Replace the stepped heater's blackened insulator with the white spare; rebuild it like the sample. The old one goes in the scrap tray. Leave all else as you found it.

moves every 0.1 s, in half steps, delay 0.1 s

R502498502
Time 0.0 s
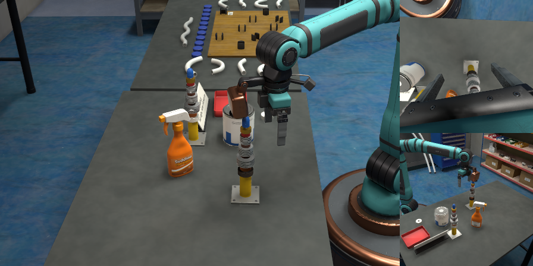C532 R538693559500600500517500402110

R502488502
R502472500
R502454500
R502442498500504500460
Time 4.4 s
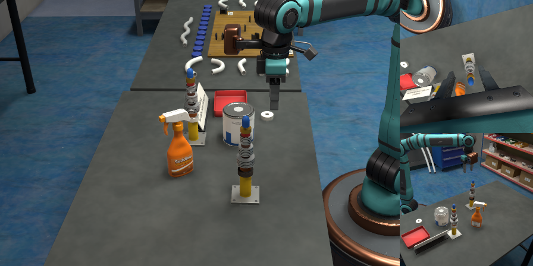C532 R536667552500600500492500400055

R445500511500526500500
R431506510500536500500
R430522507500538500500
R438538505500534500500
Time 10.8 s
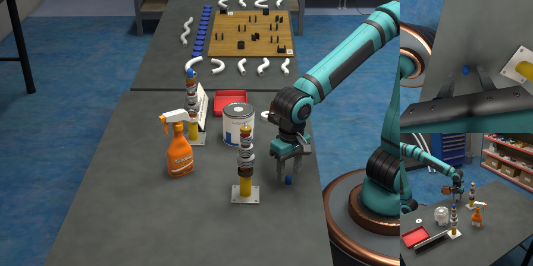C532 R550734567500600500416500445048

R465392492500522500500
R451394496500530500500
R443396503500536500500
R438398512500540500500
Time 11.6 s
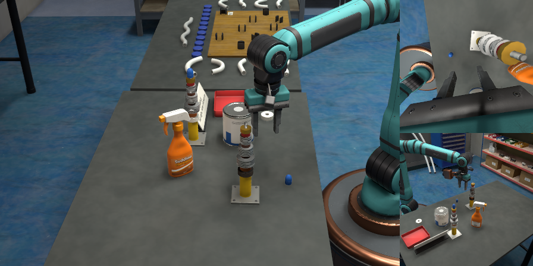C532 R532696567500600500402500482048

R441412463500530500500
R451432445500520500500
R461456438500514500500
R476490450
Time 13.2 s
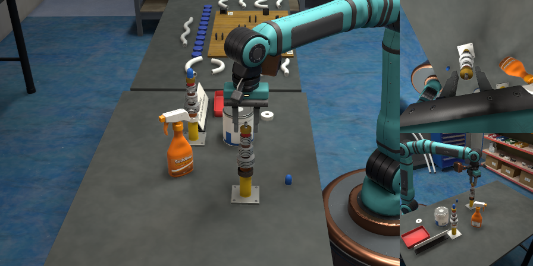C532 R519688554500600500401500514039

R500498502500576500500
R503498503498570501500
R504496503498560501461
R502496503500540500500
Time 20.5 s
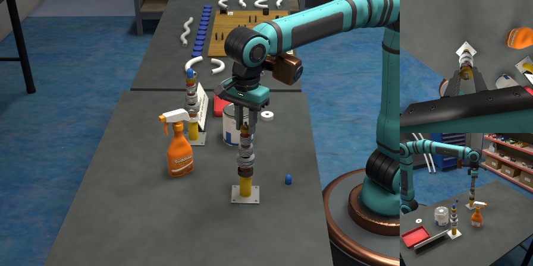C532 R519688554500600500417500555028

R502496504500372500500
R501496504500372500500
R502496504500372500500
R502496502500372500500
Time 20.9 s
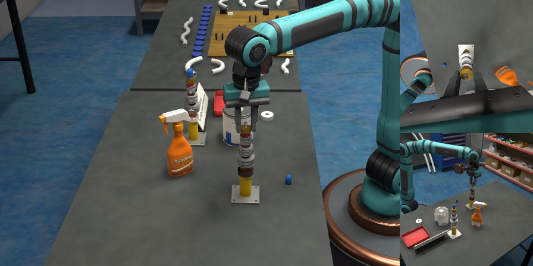C532 R519688554500600500402500478028

R501496503500372500500
R501494503500372500500
R500494503500370500500
R500494503500370500500
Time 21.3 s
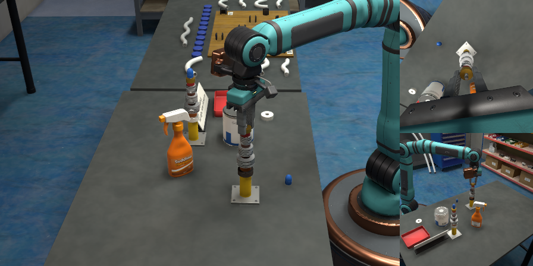C532 R519688554500600500450500414028

R501494502501372502500
R500494502500372502500
R500494502498372502500
R501494502498370501500
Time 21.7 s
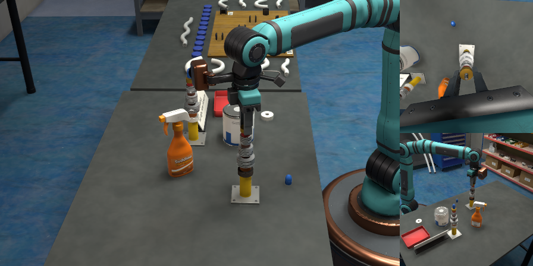C532 R519687554500600500529500404028

R501494503497370501500
R502494501497372500500
R501494501499372499500
R501494502499372498500
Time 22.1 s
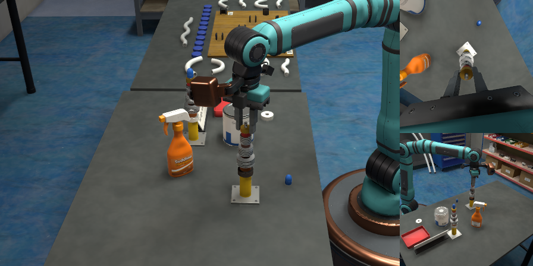C532 R519687554500600500590500456028

R501494502497370499500
R502494502498372500500
R502492502498372500500
R502492501500372500500
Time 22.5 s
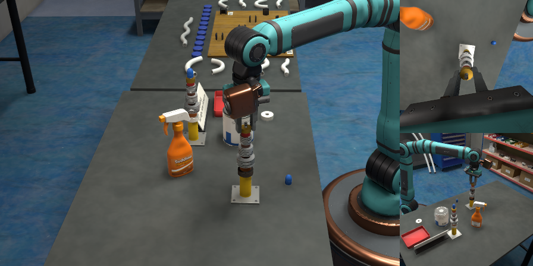C532 R519687554500600500593500536028

R502492501500370500500
R502492501500370500500
R501492502500372500500
R503492501500372500500
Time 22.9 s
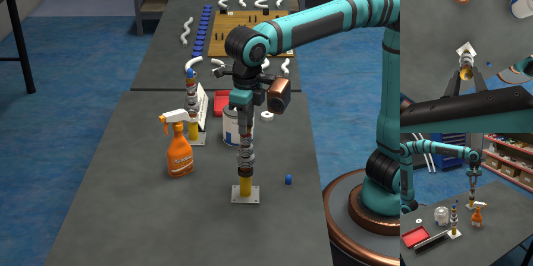C532 R519687554500600500536500593028

R502492501500380500500
R502492502500416498500
hold
hold
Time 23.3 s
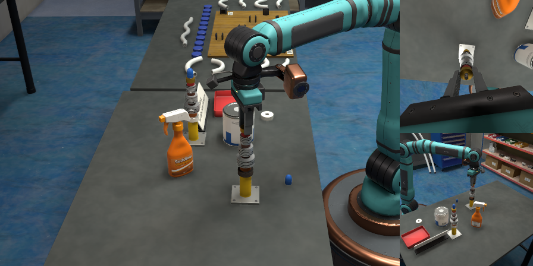C532 R519687554500600500472500596028

hold
hold
R501492502500506500512
R503492503500520500500
R503492503500558500500
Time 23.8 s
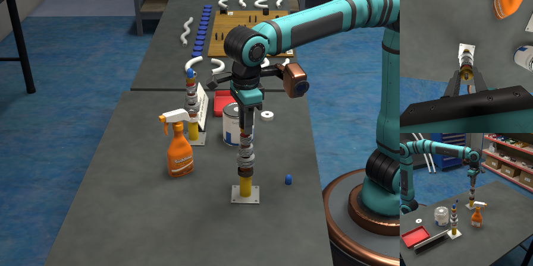C532 R519687554500600500472500596028

R503492503500596500500
R502492502500622500500
R502492502500630500500
R502496501500632500500
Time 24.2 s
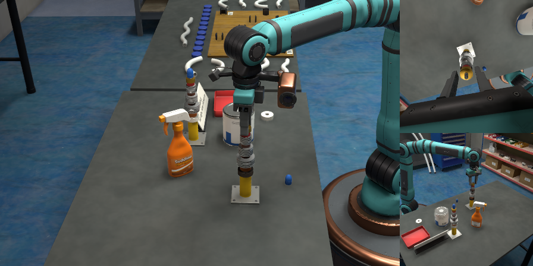C532 R519687554500600500531500595040

R501500502500632500500
R501500502500632500500
R500498503500630500500
R501498503499630502500
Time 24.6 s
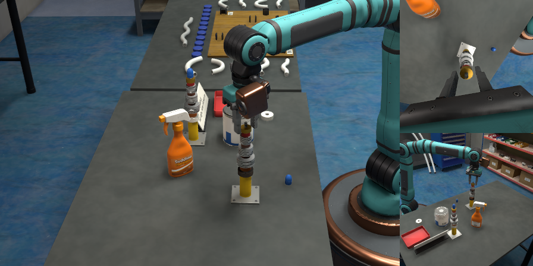C532 R519687554501600500592499540040

R501498502499630502500
R504498502500632502500
R502498502500632500500
R503498501500632500500
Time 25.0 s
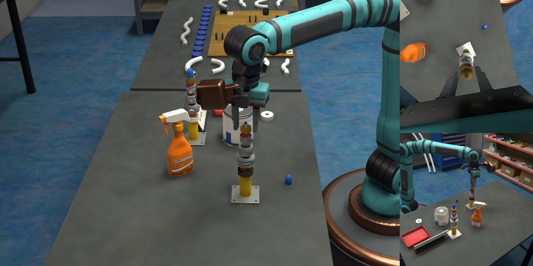C532 R519687554500600500591499459040

R501498502500630500500
R503498503501630501500
R502498504502630501500
R501498503502630501500
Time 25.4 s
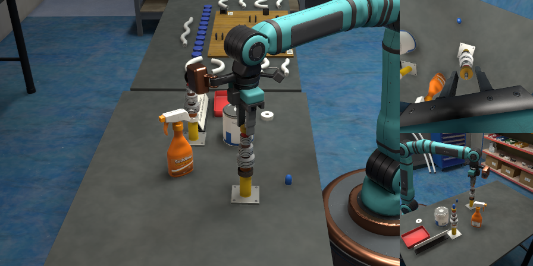C532 R519687554500600499530499405040

R502498502500630500500
R502498502500632500500
R502498501500632500500
R501498502502632499500
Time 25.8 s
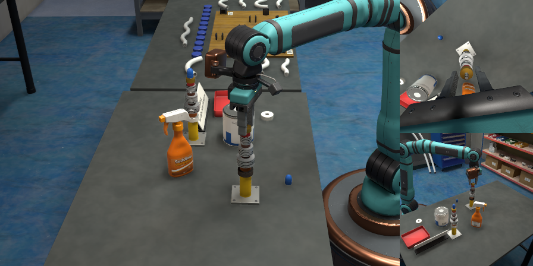C532 R519687554499600499449499414040

R501498502500630497500
R502498501500630497500
R502496501500630500500
R501496503500630500500
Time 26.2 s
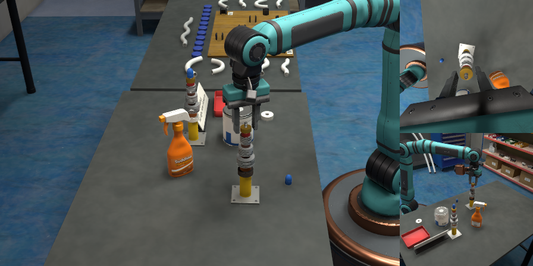C532 R519687554500600500402500480040

R502498502500628500500
R502498504500612498500
R503498501499588498460
R501498502500554500500
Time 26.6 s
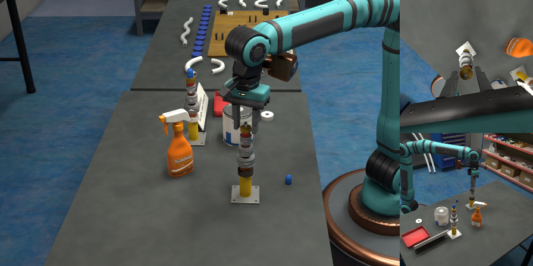C532 R519687554500600500415500553038

R501498502500520500500
R501496501500464500500
R501496501500412500500
R501496502498380501500
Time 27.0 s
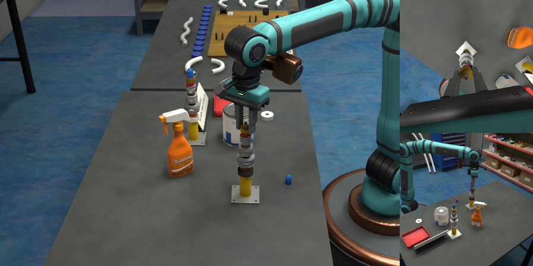C532 R519687554500600501417500555028

R501496502498372501500
R501496502500372500500
R502496502500372500500
R502496502500372500500
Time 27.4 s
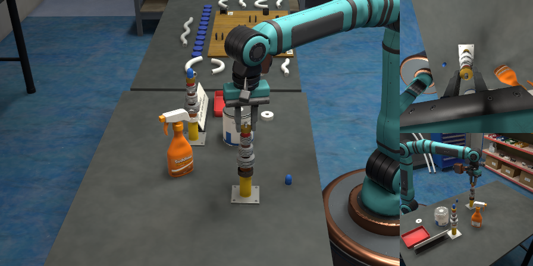C532 R519687554500600500403500478028

R501496503500372500500
R501496503500372500500
R501496501500370500500
R501496502500370500500
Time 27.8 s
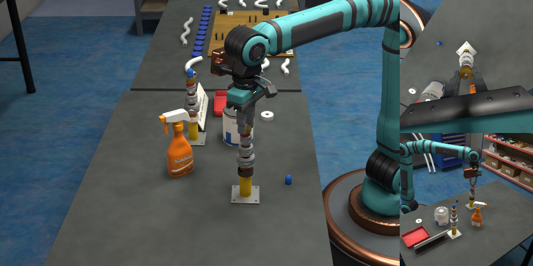C532 R519687554500600500450500414028

R501496502500372500500
R502496502500372500500
R502494502498372500500
R502494502498370502500
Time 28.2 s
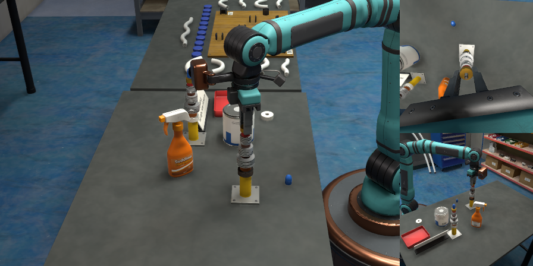C532 R519687554500600500529500404028

R501494503497372501500
R502494501497372500500
R501494501500372500500
R501494502500370500500
